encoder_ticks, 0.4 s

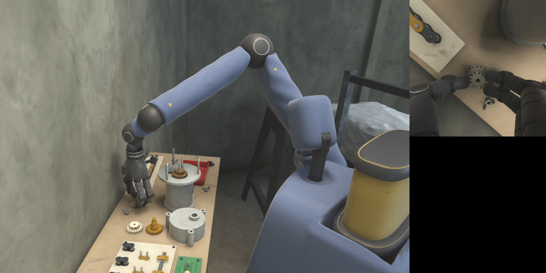R joints 146 -9 -120 101 -38 47 32, 577 273 21, 0 -1 -100, -100 8 0, 24, tips 0 -26 159, 15 21 160, -15 22 161. Torso joints 301. Base. Camera -308 811 695, 66 -65 -38, -69 -72 4
3714,1942,680,3194,1616,2587,2413,24,0,-26,159,15,21,160,-15,22,161,301,0,0,2048

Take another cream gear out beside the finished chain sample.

3712,1942,681,3196,1616,2582,2416,36,0,-31,159,15,28,160,-15,28,161,301,0,0,2048
